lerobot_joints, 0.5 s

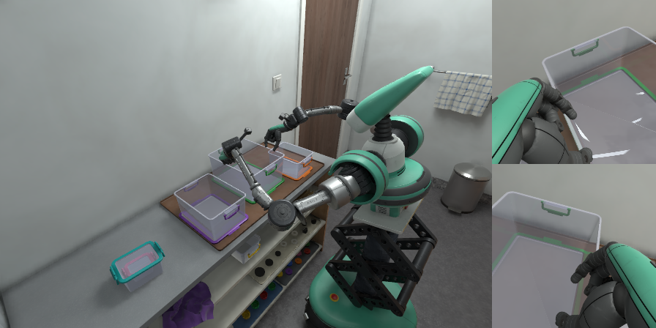R joints 107 20 -82 98 61 -75 96, 550 103 206, 4 42 -91, 99 -11 0, 26, tips 15 19 124, 15 75 125, 6 44 74, -10 41 66, -21 39 59. L joints 63 64 -26 93 87 -77 22, 574 315 205, -4 -43 -90, -100 10 0, 25, tips 15 -19 124, 15 -75 125, 7 -43 74, -10 -40 66, -22 -40 59. Torso joints 193. Base. Camera -216 1022 866, 61 -59 -54, -72 -69 -6
{"right_j1.pos": 107.4, "right_j2.pos": 19.8, "right_j3.pos": -82.5, "right_j4.pos": 97.9, "right_j5.pos": 61.2, "right_j6.pos": -74.5, "right_j7.pos": 95.9, "right_grip.pos": 27, "right_thumb_x.pos": 14.7, "right_thumb_y.pos": 18.6, "right_thumb_z.pos": 124.4, "right_index_x.pos": 15.1, "right_index_y.pos": 74.9, "right_index_z.pos": 125.3, "right_middle_x.pos": 6.4, "right_middle_y.pos": 43.5, "right_middle_z.pos": 74.4, "right_ring_x.pos": -9.6, "right_ring_y.pos": 40.6, "right_ring_z.pos": 65.6, "right_little_x.pos": -21.5, "right_little_y.pos": 39.0, "right_little_z.pos": 59.3, "left_j1.pos": 63.5, "left_j2.pos": 63.6, "left_j3.pos": -26.2, "left_j4.pos": 93.3, "left_j5.pos": 87.0, "left_j6.pos": -77.2, "left_j7.pos": 21.5, "left_grip.pos": 26, "left_thumb_x.pos": 14.9, "left_thumb_y.pos": -18.6, "left_thumb_z.pos": 124.3, "left_index_x.pos": 14.7, "left_index_y.pos": -74.9, "left_index_z.pos": 125.0, "left_middle_x.pos": 6.6, "left_middle_y.pos": -43.1, "left_middle_z.pos": 74.4, "left_ring_x.pos": -9.6, "left_ring_y.pos": -40.2, "left_ring_z.pos": 66.2, "left_little_x.pos": -21.6, "left_little_y.pos": -39.5, "left_little_z.pos": 59.0, "t1.pos": 193.5, "forward.pos": 0.0, "left.pos": 0.0, "turn_left.pos": 0.0}

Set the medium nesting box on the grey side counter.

{"right_j1.pos": 107.2, "right_j2.pos": 25.2, "right_j3.pos": -81.0, "right_j4.pos": 98.1, "right_j5.pos": 65.3, "right_j6.pos": -71.4, "right_j7.pos": 81.8, "right_grip.pos": 24, "right_thumb_x.pos": 14.9, "right_thumb_y.pos": 19.6, "right_thumb_z.pos": 124.2, "right_index_x.pos": 15.3, "right_index_y.pos": 73.7, "right_index_z.pos": 125.0, "right_middle_x.pos": 6.4, "right_middle_y.pos": 43.5, "right_middle_z.pos": 73.5, "right_ring_x.pos": -9.6, "right_ring_y.pos": 40.6, "right_ring_z.pos": 65.7, "right_little_x.pos": -21.1, "right_little_y.pos": 39.3, "right_little_z.pos": 59.0, "left_j1.pos": 67.1, "left_j2.pos": 63.7, "left_j3.pos": -29.8, "left_j4.pos": 107.8, "left_j5.pos": 76.3, "left_j6.pos": -82.4, "left_j7.pos": 43.8, "left_grip.pos": 24, "left_thumb_x.pos": 15.1, "left_thumb_y.pos": -19.8, "left_thumb_z.pos": 124.1, "left_index_x.pos": 15.0, "left_index_y.pos": -73.4, "left_index_z.pos": 124.9, "left_middle_x.pos": 5.6, "left_middle_y.pos": -43.1, "left_middle_z.pos": 74.4, "left_ring_x.pos": -10.6, "left_ring_y.pos": -40.2, "left_ring_z.pos": 66.2, "left_little_x.pos": -21.4, "left_little_y.pos": -39.5, "left_little_z.pos": 58.9, "t1.pos": 193.5, "forward.pos": 0.0, "left.pos": 0.2, "turn_left.pos": 0.0}
